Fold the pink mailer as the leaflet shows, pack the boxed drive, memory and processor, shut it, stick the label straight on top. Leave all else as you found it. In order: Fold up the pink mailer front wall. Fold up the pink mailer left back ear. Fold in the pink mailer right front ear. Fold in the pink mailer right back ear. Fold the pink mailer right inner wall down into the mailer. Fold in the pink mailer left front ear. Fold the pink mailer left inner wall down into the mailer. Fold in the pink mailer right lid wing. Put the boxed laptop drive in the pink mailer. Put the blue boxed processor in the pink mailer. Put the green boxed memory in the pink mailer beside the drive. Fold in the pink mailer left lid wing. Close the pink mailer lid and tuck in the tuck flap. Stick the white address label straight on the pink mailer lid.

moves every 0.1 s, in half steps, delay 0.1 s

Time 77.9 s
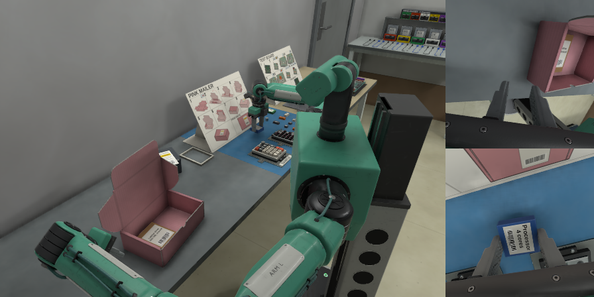C531 R545690617500600500569500572049e636651607 L432673393525584549538446575030e499636322

R490406471500520500500e480448516
R481430440500518500500e475448517
R472460413500518500500e467466520
R468484399500518500500e450484522
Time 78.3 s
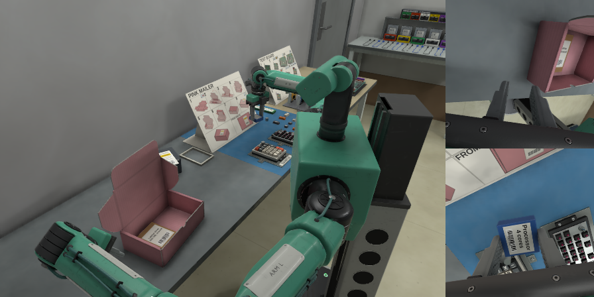C531 R542673608500600500579500561049e632642609 L432673393525584549538446575030e499636322

R467496397500518500500
R467500397500520500500
R464500394498520501500
R466500395498518501500
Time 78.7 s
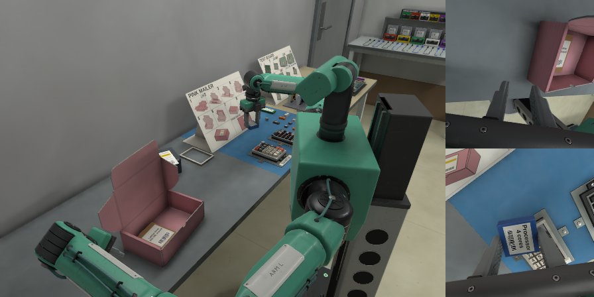C531 R534672585500600501587499549049e620639615 L431673393525584548538446575030e499636322

R466500395500518500500
R464500394498518501500
R464500394498520501500
R466500395500520500500e367482503
